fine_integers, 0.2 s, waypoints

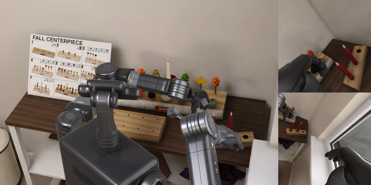R 188 -263 459, 0 0 -100, 100 0 0, 96, tips 15 -12 123, 21 106 124, 4 106 125, -13 107 122, -28 104 102. L 530 80 194, 9 1 -100, -99 -10 -9, 35, tips 15 -22 124, 24 -72 126, 7 -72 125, -10 -40 66, -21 -39 59. Base. Camera -560 -802 1446, 51 58 -63, 72 -69 -6
18751,-26311,45939,-22200,-22199,-41,9600,1496,-1206,12305,2111,10567,12423,395,10635,12532,-1255,10672,12162,-2816,10438,10222,52968,7975,19368,-22821,20596,-894,3506,1455,-2197,12441,2360,-7193,12558,666,-7214,12498,-962,-3993,6584,-2101,-3938,5947,0,0,0

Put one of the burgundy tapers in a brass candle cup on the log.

18748,-26308,45937,-22207,-22204,-20,9600,1492,-1200,12307,2112,10562,12425,393,10631,12533,-1256,10666,12164,-2816,10434,10224,53725,7248,20590,-22826,20594,-896,3460,1469,-2200,12442,2357,-7198,12556,669,-7210,12499,-966,-3991,6586,-2163,-3947,5896,-1,17,1
